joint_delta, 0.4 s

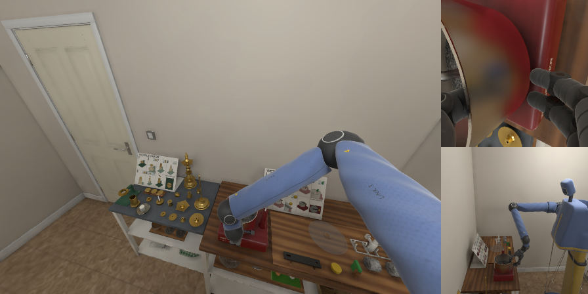R joints 93 -2 -128 115 -66 -43 22, 626 107 959, 54 4 -84, -84 -9 -54, 33, tips 0 -28 176, 15 28 179, -15 27 178. Torso joints 921. Base. Camera 143 29 1762, 82 30 -50, 34 -94 0

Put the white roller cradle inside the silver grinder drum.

R508501507507493507506501t500499501i500500499m500500500 B500500500
